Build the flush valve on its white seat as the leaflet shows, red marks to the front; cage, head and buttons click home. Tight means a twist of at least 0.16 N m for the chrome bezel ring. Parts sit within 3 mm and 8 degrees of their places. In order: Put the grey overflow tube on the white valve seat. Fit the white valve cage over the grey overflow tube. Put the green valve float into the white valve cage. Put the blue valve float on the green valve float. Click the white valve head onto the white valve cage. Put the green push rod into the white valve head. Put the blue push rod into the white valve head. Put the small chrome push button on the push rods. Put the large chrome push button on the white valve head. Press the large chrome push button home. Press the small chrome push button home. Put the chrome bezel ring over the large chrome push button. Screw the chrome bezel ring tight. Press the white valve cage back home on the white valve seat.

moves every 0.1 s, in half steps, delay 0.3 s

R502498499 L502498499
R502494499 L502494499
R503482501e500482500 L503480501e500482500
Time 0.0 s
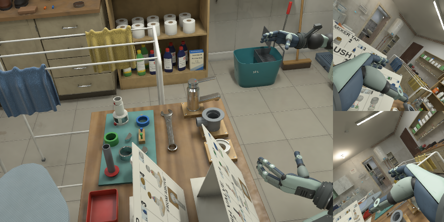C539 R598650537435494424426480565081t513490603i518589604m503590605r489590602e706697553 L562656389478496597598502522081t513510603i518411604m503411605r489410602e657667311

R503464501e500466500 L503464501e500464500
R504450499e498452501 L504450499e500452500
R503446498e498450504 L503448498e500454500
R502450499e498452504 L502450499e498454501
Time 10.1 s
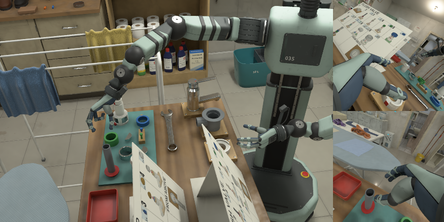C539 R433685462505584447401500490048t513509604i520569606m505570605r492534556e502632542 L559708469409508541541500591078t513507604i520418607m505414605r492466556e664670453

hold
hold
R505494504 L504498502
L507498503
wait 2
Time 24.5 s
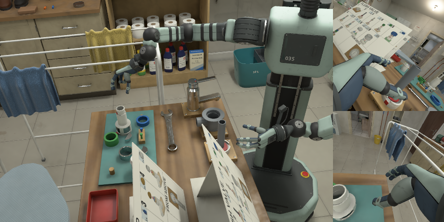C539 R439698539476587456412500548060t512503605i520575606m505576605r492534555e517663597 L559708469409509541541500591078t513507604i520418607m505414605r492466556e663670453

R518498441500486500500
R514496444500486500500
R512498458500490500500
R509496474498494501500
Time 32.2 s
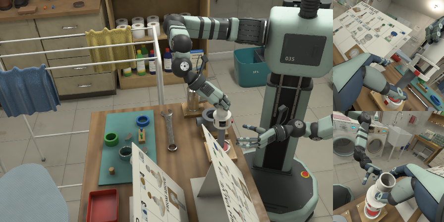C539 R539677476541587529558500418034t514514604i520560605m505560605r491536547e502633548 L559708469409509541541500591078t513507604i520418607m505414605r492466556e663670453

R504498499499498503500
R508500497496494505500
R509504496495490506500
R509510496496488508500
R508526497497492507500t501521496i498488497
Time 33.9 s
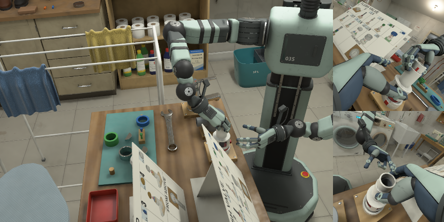C539 R540702475534590529564501423034t513513605i520560605m505560605r491536547e501638544 L559708469409509541541500591078t513507604i520418607m505414605r492466556e663670453

hold
R503504501
R503508501500502500500
R503512501
R501510502
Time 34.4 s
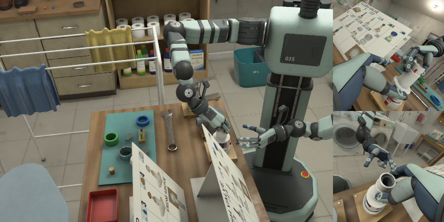C539 R540703475534590529564501423034t513513605i520560605m505560605r491536547e501638544 L559708469409509541541500591078t513507604i520418607m505414605r492466556e663670453

R501506502
hold
Rt500521496m500492498
hold
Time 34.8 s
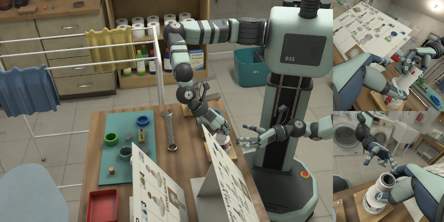C539 R540705475534590529563501422034t513513605i520560605m505560605r491536547e501639543 L559708469409509541541500591078t513507604i520418607m505414605r492466556e663670453

Rt500525494i499486496m500490497
Rt503538486i498480493m499483493
R503500501t503541483i498478492m499482492
R503504501t504542483i497477492m499480492
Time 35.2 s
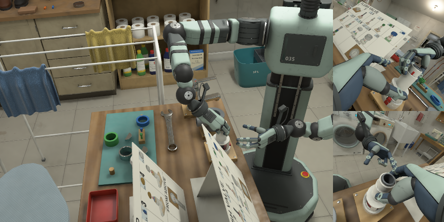C539 R540705475534590528563501422034t513513605i520560605m505560605r491536547e501639543 L559708469409509541541500591078t513507604i520418607m505414605r492466556e663670453

R504508502
R504514502i496476492
R501520502
R501522502
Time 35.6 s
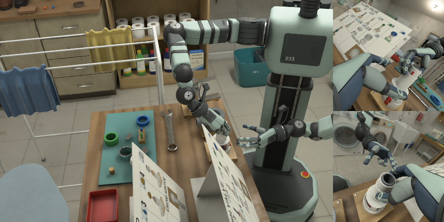C539 R540705475534590528563501422033t513514605i520559605m505560605r491536547e501639543 L559708469409509541541500591078t513507604i520418607m505414605r492466556e663670453

R501526504t504542482i499478492
hold
R502522503
R502514503
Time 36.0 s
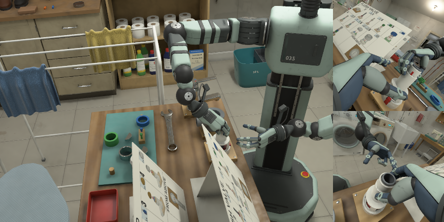C539 R540706475534590528563500423033t514513605i518558605m504558604r491536547e501639543 L559708470409509541541500591078t513507604i520418607m505414605r492466556e663670453

R502506503
R502500503
R502496503
R504494502
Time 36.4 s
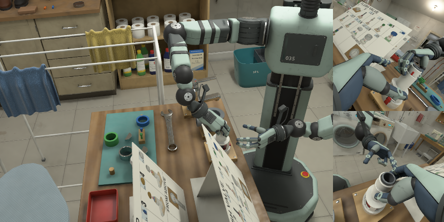C539 R540706475534590528563500423032t515513605i521558605m505558604r491536547e501640542 L559708469409509541541500591078t513507604i520418607m505414605r492466556e663670453

R504496502
R504496502
hold
hold
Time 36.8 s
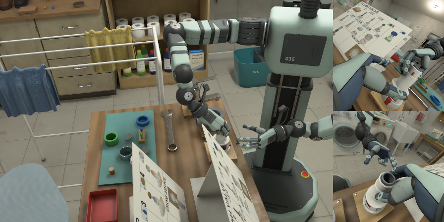C539 R540706475534590529563501422032t513513605i521558605m504558605r491536547e501639543 L559708469409509541541500591078t513507604i520418607m505414605r492466556e663670453

hold
R504494502t504537487i497482494m501485493
R504492502t503530491i498486496m501488495
Rt502526493i498488497m501490496
R504490502t502523495i499489498m500491497
Rt502520496i499490498m500492497
Rt502518497
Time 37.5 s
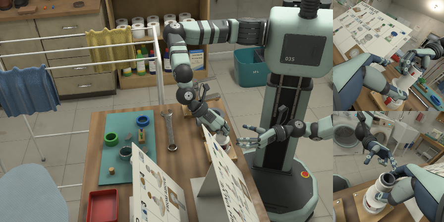C539 R540706475534590528563501422033t513513604i520559605m505559605r491536547e501639544 L558708469409509541541500591078t513507604i520418607m505414605r492466556e663670453

Rt503517497i498490498
Rt503517497i498491498m500493498
Rt502513498i499493498m500495498
Rt501504500i500498500m500498500
Rt501500500i501500500m501500500
Rt501500500i501501500m500501500
Rt501500500
R501498502t501500500i500501500m500501500
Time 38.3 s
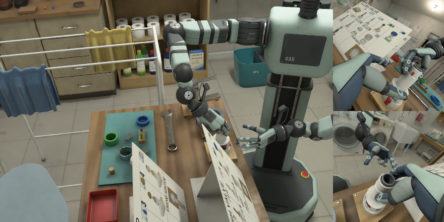C539 R540705475534590528563500422035t513512605i520560606m504559605r491536547e501639544 L559708469409509541541500591078t513507604i520418607m505414605r492466556e663670453

Rt500498500i500503500m500503500
Rt500495500i500508500m500507500r500499502
Rt500494500i500510500m500510500r501498505
Rt500495500i499510500m501510500r501498505
Rt500498500r500499505
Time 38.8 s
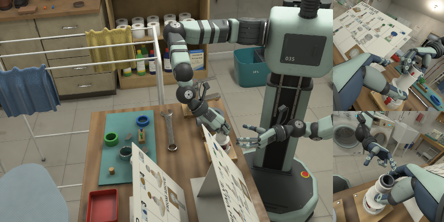C539 R540704475534590528563501422039t513510605i521562606m505561605r491536547e501639544 L559708469409509541541500591078t513507604i520418607m505414605r492466556e663670453

Rr500500504
hold
Rt500501500
hold
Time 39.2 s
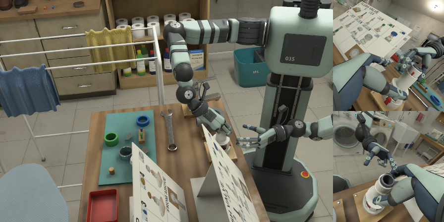C539 R540705475534590528563501422056t513504605i520573606m505573605r492534552e501639544 L559708469409509541541500591078t513507604i520418607m505414605r492466556e663670453

hold
R499490498
R495476496
R488456489
R476442487500504500500t500497500i500503500m500504500
R454450493500516500500t500493500i500507500m500507500
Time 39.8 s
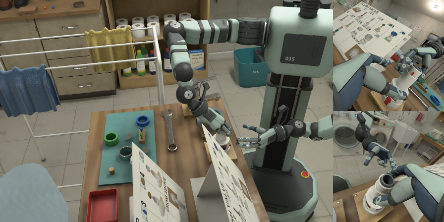C539 R540704475534590528563501422056t513505605i520574606m505573605r492534555e501639543 L559708469409509541541500591078t513507604i520418607m505414605r492466556e663670453

R432470508502528499500t500490500i500510500m500510500
R423496519502534499500
R424512524501536497500i500503499
R427518524501536497500
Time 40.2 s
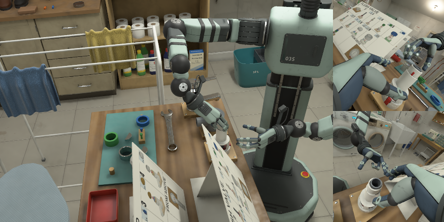C539 R536695472535590527561500421060t513503605i520576606m505576606r492534555e501635544 L559708469409509541541500591078t513507604i520418607m505414605r492466556e663670453

R427518524501538497500
R428518526501538497500
R428520526501538497500
R428518526501538497500
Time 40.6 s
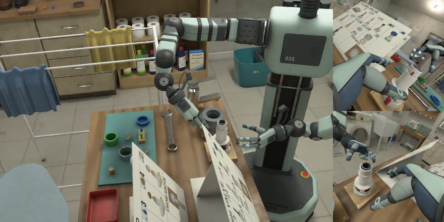C539 R518696476543589517537500407076t513494605i520582606m506584606r492534555e500639555 L558708469409509541541500591078t513507604i520418607m505414605r492466556e663670453

R428518526502538499500
R426518527501538497500
R428520526499538498500
R428520526499538498500
